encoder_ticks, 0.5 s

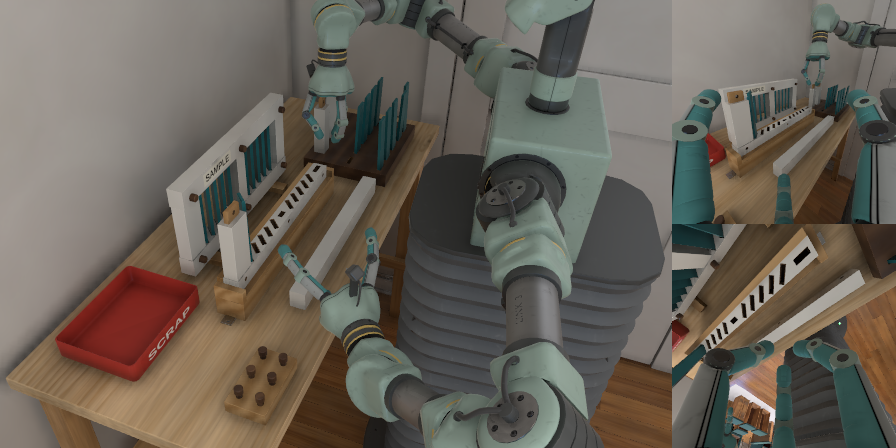R joints 105 44 -90 114 -105 106 22, 431 -164 203, -3 16 -99, -97 -26 -1, 26, tips 0 -21 147, 18 10 147, -18 10 147. L joints 57 99 -101 138 -126 -42 -36, 321 235 197, 56 -83 6, -74 -46 50, 142, tips 0 82 147, 71 -41 147, -71 -41 147. Torso joints 343. Base. Camera 124 945 847, 20 -76 -61, -96 -27 2
3242,2553,1027,3341,856,3255,2294,26,0,-21,147,18,10,147,-18,10,147,2702,3176,900,3619,613,1576,1633,142,0,82,147,71,-41,147,-71,-41,147,343,0,0,2048

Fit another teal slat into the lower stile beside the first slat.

3273,2831,999,3443,821,3311,2242,27,0,-22,147,19,11,147,-19,10,147,2702,3176,900,3618,613,1576,1633,142,0,82,147,71,-41,147,-71,-41,147,343,0,0,2048
